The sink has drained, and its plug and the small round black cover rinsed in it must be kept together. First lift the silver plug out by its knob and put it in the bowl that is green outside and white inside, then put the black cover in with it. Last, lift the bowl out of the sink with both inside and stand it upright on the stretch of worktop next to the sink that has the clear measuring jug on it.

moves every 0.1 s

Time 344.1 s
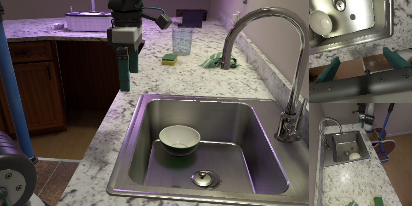C526 R490560402500600500489500401110

R500500500500500500460
R506509502500499499460
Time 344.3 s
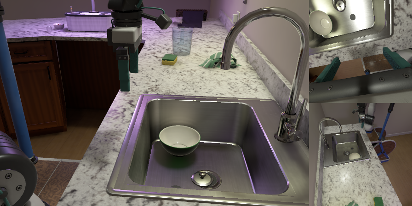C526 R491561402500600500490501401110

R514524505500496499460
R521535507500494498500
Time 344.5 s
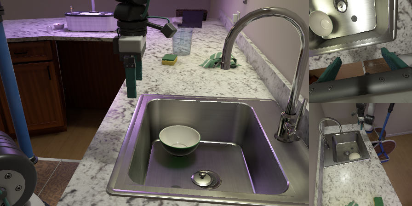C526 R495567403501600500493500400087

R526540507500493497460
R527543508500493497471
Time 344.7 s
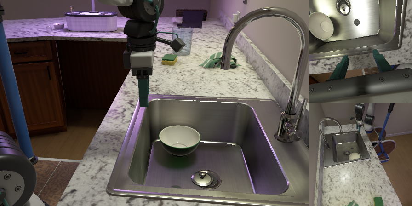C526 R501577405503600500499500400047

R527544509500493497500
R528544509500492497500
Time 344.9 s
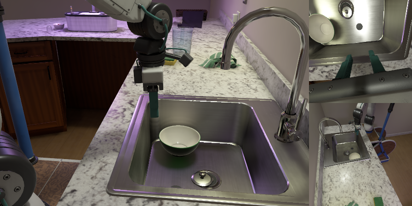C526 R505584407505600500503500400042

R528544508500492497500
R528543508501493497500
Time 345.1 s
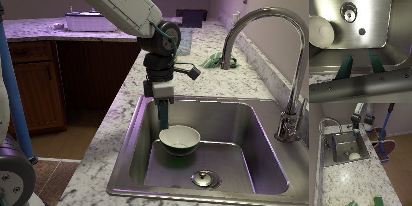C526 R513596409507600501510500401042

R528543509501493497500
R528543509500492497500
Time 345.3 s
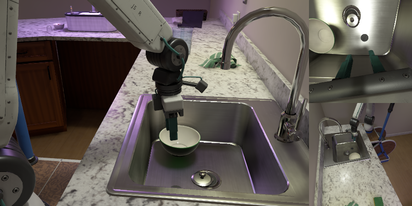C526 R519606411509600501516500401042

R527543509501492496500
R527544508501493496500
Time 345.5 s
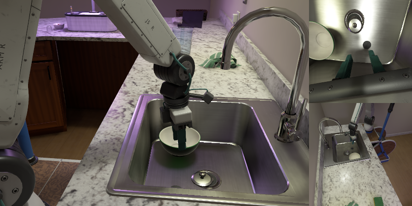C526 R525616413511599503522500402042

R528543508501493497500
R530539510500493499500
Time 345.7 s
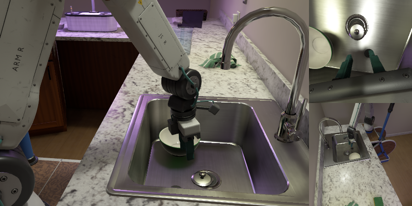C526 R531625415512599504527500404042

R532534510500494501500
R528527508500495503500
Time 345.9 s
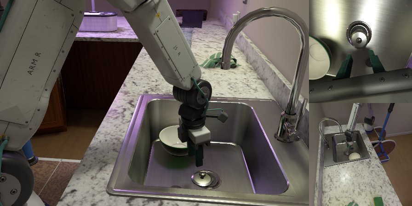C526 R538632417510599504531500405042

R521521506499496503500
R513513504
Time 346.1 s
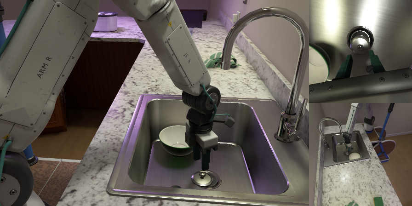C526 R542636418508600503533500406042

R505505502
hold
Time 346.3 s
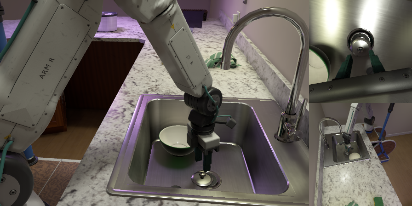C526 R543637419508600503534500406042

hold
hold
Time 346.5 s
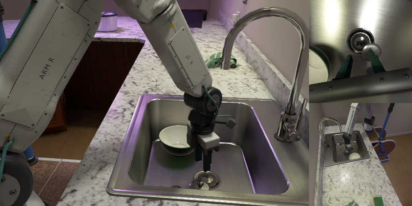C526 R543637419508600503533500406042

hold
hold
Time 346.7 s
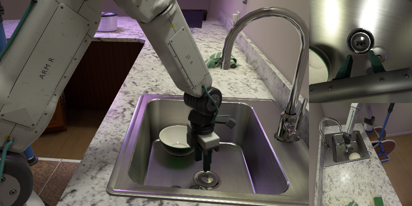C526 R543637419508600503533500406042

R496501486499497502500
R492503473498493504500
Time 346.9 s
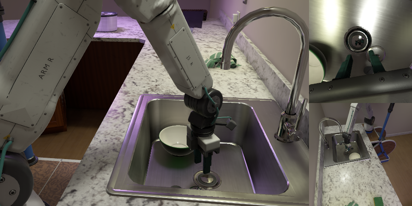C526 R542638414506600502537500407042

R490507469498492505500
R491511472498493505500
